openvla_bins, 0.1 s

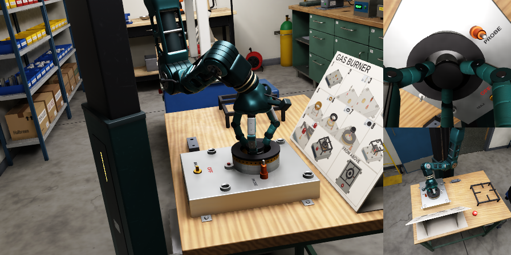R 161 42 967, 11 92 37, -96 20 -22, 42, tips 0 -29 152, 26 15 152, -26 15 152. Base. Camera 523, -11 -92 -37

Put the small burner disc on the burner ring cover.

128 130 129 128 128 128 47 128 128 128 128 128 128 128 128 128 128 128 128
